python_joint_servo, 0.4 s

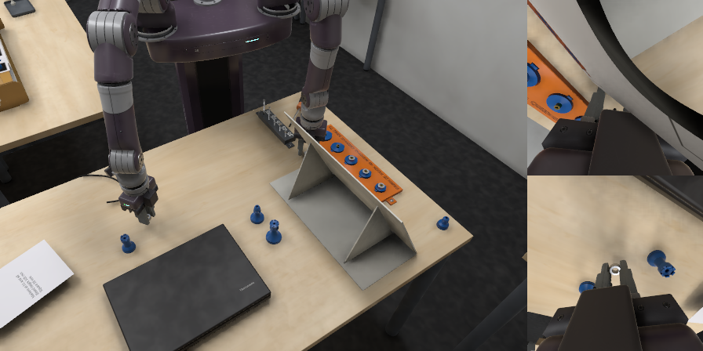R joints 22 56 41 62 0 21 -69, 446 -344 44, -1 0 -100, 74 -68 0, 19. L joints 0 55 42 90 0 -6 -30, 346 187 17, -1 0 -100, -50 -86 1, 36. Torso joints 792. Base. Camera 1168 -278 942, -62 24 -75, 35 94 0
right.servo_j([0.382, 0.981, 0.714, 1.080, -0.002, 0.370, -1.209])
right.gripper.move(0.019)
left.servo_j([-0.004, 0.952, 0.733, 1.572, -0.005, -0.103, -0.519])
left.gripper.move(0.036)
torso.move(0.792)
base.move(0.000, 0.000, 0.000)

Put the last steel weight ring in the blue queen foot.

right.servo_j([0.381, 0.982, 0.713, 1.078, -0.003, 0.372, -1.207])
right.gripper.move(0.000)
left.servo_j([-0.004, 0.976, 0.734, 1.551, -0.002, -0.110, -0.522])
